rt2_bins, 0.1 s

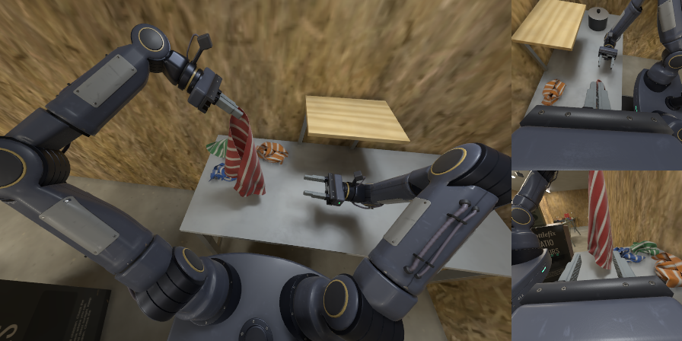R 417 -130 197, 5 100 0, 100 -5 0, 59. L 450 117 457, 6 -76 -64, -100 -9 0, 2. Base. Head 8 52. Camera 47 11 729, 61 9 -79, 14 -99 0

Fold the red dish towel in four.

0 127 129 126 128 128 121 118 129 126 127 129 128 139 255 128 128 128 128 128
